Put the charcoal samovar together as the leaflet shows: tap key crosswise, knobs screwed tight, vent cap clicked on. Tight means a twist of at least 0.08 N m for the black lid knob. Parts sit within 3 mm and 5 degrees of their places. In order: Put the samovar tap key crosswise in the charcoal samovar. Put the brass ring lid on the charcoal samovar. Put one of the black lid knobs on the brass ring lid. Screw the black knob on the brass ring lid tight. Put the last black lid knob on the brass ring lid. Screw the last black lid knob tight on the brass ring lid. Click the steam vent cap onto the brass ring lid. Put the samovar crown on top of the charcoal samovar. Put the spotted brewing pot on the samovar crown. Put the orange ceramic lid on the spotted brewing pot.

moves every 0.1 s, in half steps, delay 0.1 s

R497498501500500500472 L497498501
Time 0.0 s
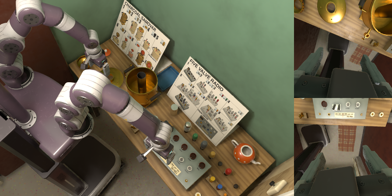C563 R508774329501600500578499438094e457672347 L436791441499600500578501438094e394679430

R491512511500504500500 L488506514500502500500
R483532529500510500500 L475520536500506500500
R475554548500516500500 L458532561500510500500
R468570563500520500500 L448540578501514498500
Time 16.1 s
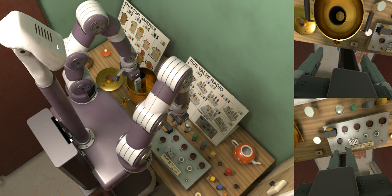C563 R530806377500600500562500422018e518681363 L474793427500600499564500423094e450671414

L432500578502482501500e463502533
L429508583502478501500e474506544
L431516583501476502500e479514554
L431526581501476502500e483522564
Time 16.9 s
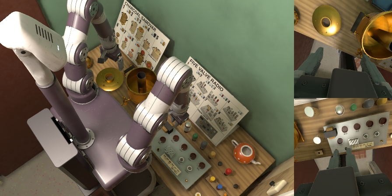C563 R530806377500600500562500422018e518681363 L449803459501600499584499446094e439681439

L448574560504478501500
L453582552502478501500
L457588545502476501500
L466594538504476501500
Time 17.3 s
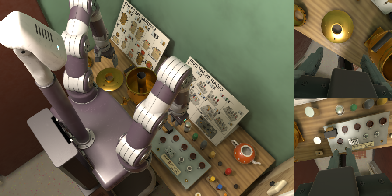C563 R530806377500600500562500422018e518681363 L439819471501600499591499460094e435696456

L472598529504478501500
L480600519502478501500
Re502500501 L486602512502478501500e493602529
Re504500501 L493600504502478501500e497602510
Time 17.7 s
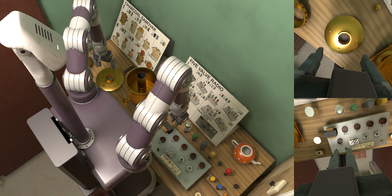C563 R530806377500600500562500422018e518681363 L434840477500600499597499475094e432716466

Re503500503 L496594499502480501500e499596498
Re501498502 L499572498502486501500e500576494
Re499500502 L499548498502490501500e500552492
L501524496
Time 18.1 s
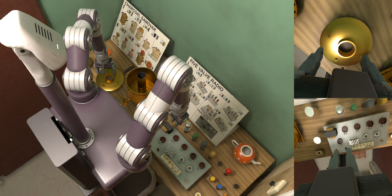C563 R530806377500600500562500422018e518681364 L433858478500600499599500487094e432732465

hold
hold
L499498498
L499500498502500501486
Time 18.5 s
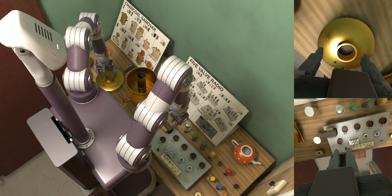C563 R530806377500600500562500422018e518681363 L433860478500600500599500489094e432734465

L501502496
L505506497
L507508498
L507508496
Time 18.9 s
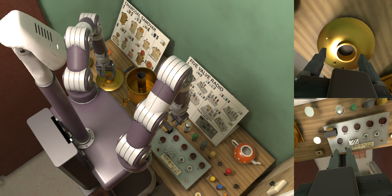C563 R530806377500600500562500422018e518681363 L434861478500600500599500489080e433735465

L506506495e506510495
Re501502498 L506506495e502510492
L504508495e503510497
L501510496e502512501
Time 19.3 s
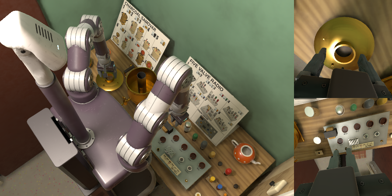C563 R530806377500600500562500422018e518681363 L435863477500600500599500489080e434737464

Re501502498 L501510498e500512500
L501508498e502510501
Re502500501 L501508496e500512500
Re504500501 L501510498e500512500
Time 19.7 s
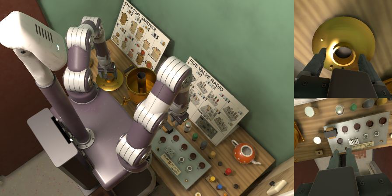C563 R530806377500600500562500422018e518681363 L435865477500600500599500489080e434740464

L499510498e498512501
L499510498e497512503
Re501502498 L499510498e500512500
L501506498e499508502
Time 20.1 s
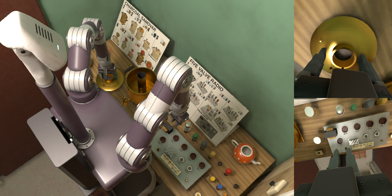C563 R530806377500600500562500422018e518681363 L435868477500600500599500489080e434742464

Le499504502
hold
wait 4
L501498496
hold
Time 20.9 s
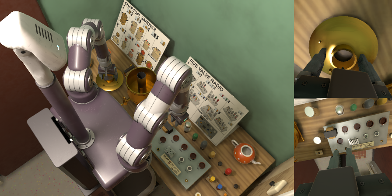C563 R530806377500600500562500422018e518681363 L435869477500600500599500489080e434742464

hold
hold
L501498498500500500460
L501498498500500500460
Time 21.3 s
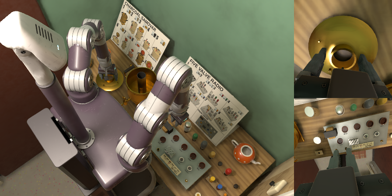C563 R530806377500600500562500422018e518681363 L436869477500600500599500489075e434743464

L499498498501500498460
L499498498501500498490
L499482498500500500490e498486493
L501456498500500500490e499462477
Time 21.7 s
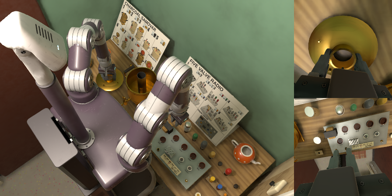C563 R530806377500600500562500422018e518681363 L435869477500600500599500489058e434742464

L500426500
L501402496
L499390496
L501386498
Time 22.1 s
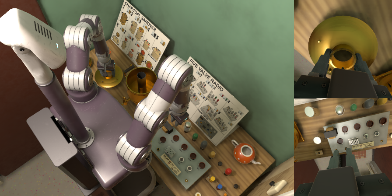C563 R530806377500600500562500422018e519681364 L436853477500600501599500489058e433724459

L499388498
L501388498
L504388495
L509390490500502500500
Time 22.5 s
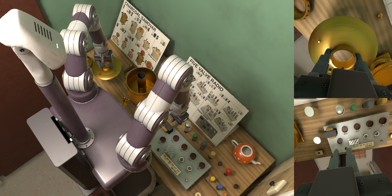C563 R530806377500600500562500422018e519681364 L436830477500600501599500489058e432704451

L520392483500504500500
L533398473498506499500
L547406464498510499500
L555416456498512499500
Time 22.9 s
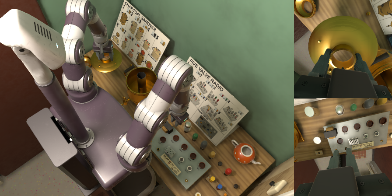C563 R530806377500600500562500422018e519681364 L441808473500600501599500485058e434688437

L566426449498514499500
L574438443498514499500
Re498500499 L579452438501516498500e526462456
L584470436499516498500
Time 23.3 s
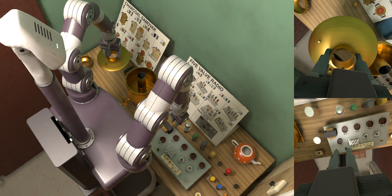C563 R530806377500600500562500422018e519681364 L455794463499600501597501476058e439679425

L587490435499516498500
L587508435498516499500
L582520435499516498500
L577528438499514498500
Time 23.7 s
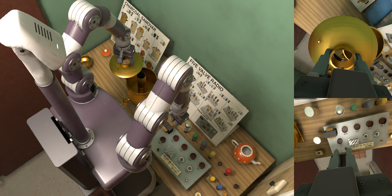C563 R530806377500600500562500422018e519681364 L473794450499600501594501465058e448679421

L566528447499512498500
L550520461499508498500
L528510475499504498500
L512502489
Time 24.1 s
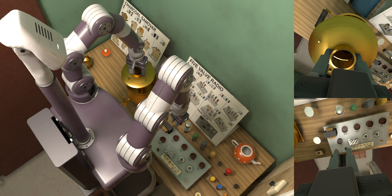C563 R530806377500600500562500422018e519681364 L485799441500600501591501458058e455683419

hold
hold
hold
L500500500
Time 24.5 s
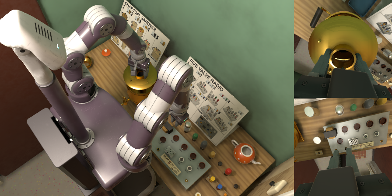C563 R530806377500600500562500422018e519681364 L486800440500600500591500458058e456683419

L501502502500502500500
L502502507
L501502509
L502504507
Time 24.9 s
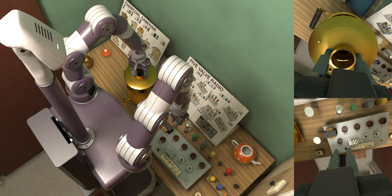C563 R530806377500600500562500422018e519681364 L487801441500600500590500457058e457684421

L502504507
L502504507
L502504507
L501506502
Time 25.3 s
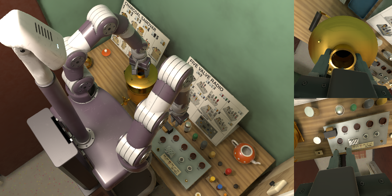C563 R530806377500600500562500422018e519681364 L487803443500600500590500457058e458685422

L500506500
L499508498
L499508498
L499508498
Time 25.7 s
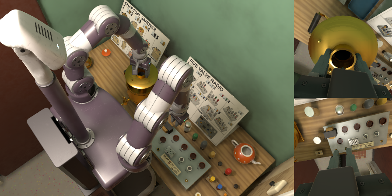C563 R530806377500600500562500422018e519681364 L487805443500600500590500457058e460687423

L499508498
L498508499
L498508499
L500508500
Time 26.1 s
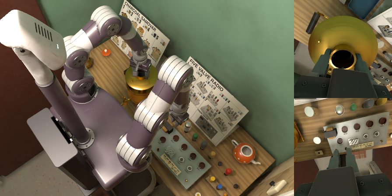C563 R530806377500600500562500422018e519681364 L487807443500600500590500457058e461688424

L500508500
L500508500
L498508499
L498510499
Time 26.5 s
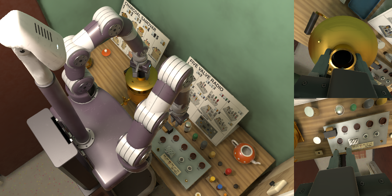C563 R530806377500600500562500422018e519681364 L488810443500600500590500457058e462690425

L498510499
L498508499
L500508500
L500508500
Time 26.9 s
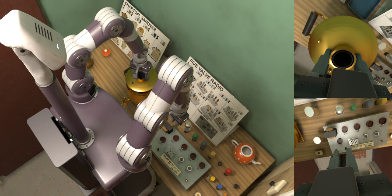C563 R530806377500600500562500422018e519681364 L487812443500600500590500457058e463692426

L500508500
L498508499
L498510499
L498508499
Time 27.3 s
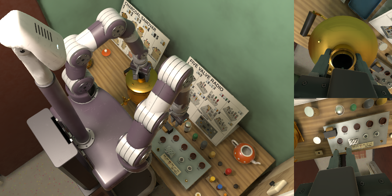C563 R530806377500600500562500422018e519681364 L487815443500600500590500457058e465694427

L498508499
L498508499
hold
L500500500
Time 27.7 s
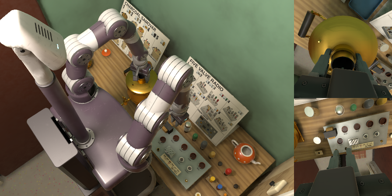C563 R530806377500600500562500422018e519681364 L487817443500600500590500457058e465695427

hold
hold
hold
L500500500500500500518
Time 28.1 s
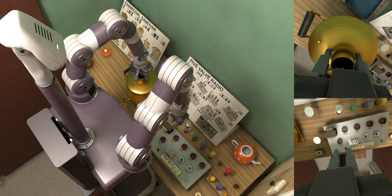C563 R530806377500600500562500422018e519681364 L487817443500600500590500457058e466695427

hold
hold
hold
R501500496500502500540 L497492497
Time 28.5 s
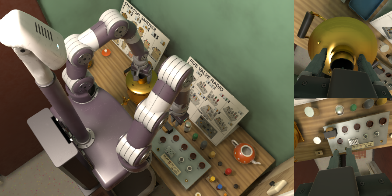C563 R530806377500600500562500422018e519681364 L488817443500600500590500457076e466695427

R518508482500506500540e517510491 L497472497
R538518466500512500540 L498446501
R558528449500518500516 L497426516500502500500
R573534439500524500500 L498420535500506500500
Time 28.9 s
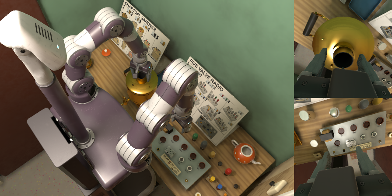C563 R537809371500600500556500417070e526684361 L487808445500600500590500456076e460689425

R579536434501526498500 L495454563500510500500
R578536436501526498500 L492494588499514502490
R578536436499526498500 L488524601499516502500
R578538436498526499500 L487534603500516500500
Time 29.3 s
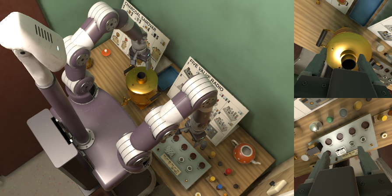C563 R554817358500600500539501408070e541692351 L486804461500600499586499448076e458689432

R577536433498526499500 L480540599502516501500
R579536434501524498500 L471540594504516501500
R579536432501524498500 L461542588504518501500
R579536432499526498500 L450544583502518501500
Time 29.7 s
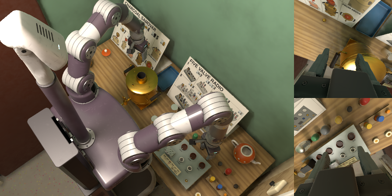C563 R570825344499600501522501402070e551701339 L482812481500600499579499438066e457699446

R579536434499526498500 L439544576502516501500
R578538436499526498500 L429544568502516499500
R579538434499526498500 L419542559502516499500
R579538432499526498500 L413542551502516501500
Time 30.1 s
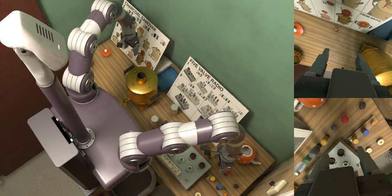C563 R587833331499600501503501400070e558713328 L468822495501600499571499429066e451708457

R579540434499526498500 L415540545504516501500
R576544437499526498500 L423536541504514501500
R568558443499528498500 L438528531501510502500
R559574451499530498500 L456520522501506502500
